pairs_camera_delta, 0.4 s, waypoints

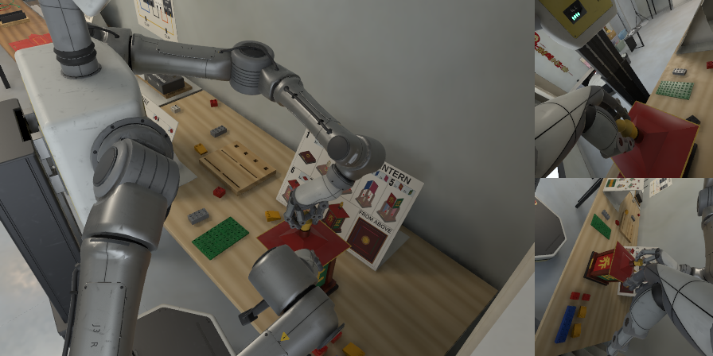R 92 229 792, 51 67 54, -17 -54 82, 104, tips 9 -10 133, 25 112 135, 7 113 135, -11 113 131. L 93 104 1012, -1 75 66, 99 -11 13, 26, tips 15 -28 134, 26 -71 136, 6 -69 135, -11 -44 62. Base. Camera 1031, 1 -74 -67

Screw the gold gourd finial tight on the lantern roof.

R: position x=+0 y=-1 z=+1 rotation rx=-0.1 ry=+0.0 rz=-0.1 thumb thumb_x=+0 thumb_y=+0 thumb_z=+0 index index_x=+0 index_y=+0 index_z=+0 | L: position x=+1 y=+0 z=+0 rotation rx=+0.6 ry=+1.5 rz=+1.6 grip=+4 thumb thumb_x=+0 thumb_y=+2 thumb_z=+0 index index_x=+0 index_y=-1 index_z=+0 middle middle_x=+0 middle_y=-1 middle_z=+0 ring ring_x=+0 ring_y=+1 ring_z=+2 | base forward=+0 left=+0 turn_left=+0.0
